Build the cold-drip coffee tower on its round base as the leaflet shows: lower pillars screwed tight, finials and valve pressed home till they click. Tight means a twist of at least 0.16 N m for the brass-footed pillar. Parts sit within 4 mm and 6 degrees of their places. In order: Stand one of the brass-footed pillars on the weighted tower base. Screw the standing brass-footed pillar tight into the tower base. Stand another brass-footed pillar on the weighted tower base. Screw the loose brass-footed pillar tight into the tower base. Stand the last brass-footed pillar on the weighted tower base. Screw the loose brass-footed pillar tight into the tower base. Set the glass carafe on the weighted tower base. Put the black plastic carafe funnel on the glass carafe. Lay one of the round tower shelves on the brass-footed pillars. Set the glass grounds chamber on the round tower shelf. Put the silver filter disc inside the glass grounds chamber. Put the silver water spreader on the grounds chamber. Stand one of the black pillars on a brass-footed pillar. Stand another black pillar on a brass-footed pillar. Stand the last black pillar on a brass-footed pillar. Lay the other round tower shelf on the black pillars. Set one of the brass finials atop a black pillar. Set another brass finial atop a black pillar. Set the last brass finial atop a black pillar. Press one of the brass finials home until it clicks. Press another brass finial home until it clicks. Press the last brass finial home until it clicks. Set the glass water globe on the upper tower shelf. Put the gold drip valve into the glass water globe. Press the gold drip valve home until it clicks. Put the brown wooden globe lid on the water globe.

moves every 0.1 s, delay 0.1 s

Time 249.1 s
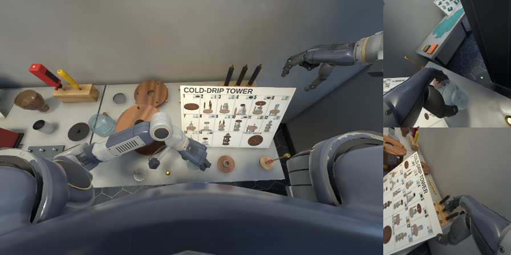C566 R588588333496600504432495573068t515505624i524588625m506588626r490540566l479539559e627551240 L505643275505600497411505545059t515493624i524419626m506418625r491459558l479460552e409614271 E497566

L499476499t500480498r499499499l500499499
L499464499e506494519
L497454500e507490527
L493447503r500499499e507485531
L486446508500498500500e501480529
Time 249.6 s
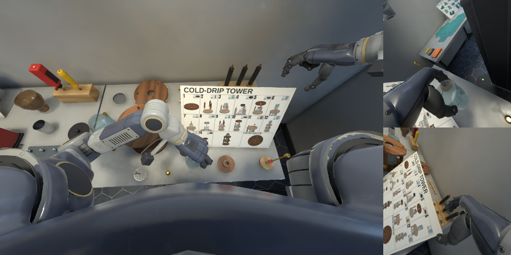C566 R588588333496600504432495573068t515505624i524588625m506588626r490540566l479539559e627551240 L503623276505600498411505545059t514493624i524419626m507418626r490458557l478459551e412609282 E497566

L476450514500496500500e491477521
L467457519500495500500
L460464523500495500500
L455471526500495500500
L452478529499494500500e468482482
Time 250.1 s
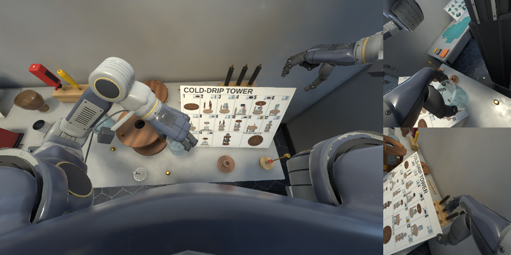C566 R588588333496600504432495573068t515505624i524588625m506588626r490540566l479539559e627551239 L486600287506600499408506538059t514493624i524419626m507418626r490458556l478459551e403599285 E497566

L450484531499493501500e462475477
L449489531500493501500t502480499r500499500e462472472
L450494530500493500500e468475471
L452499529500493500500e475478473
L459503525500494501500e480479477
